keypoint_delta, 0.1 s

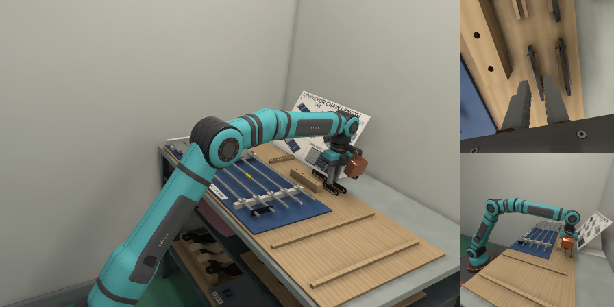R 436 640 1269, 0 100 0, 86 0 51, 17. Camera 705, 3 40 91, 100 -7 0

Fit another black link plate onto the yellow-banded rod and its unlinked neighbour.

R500517500
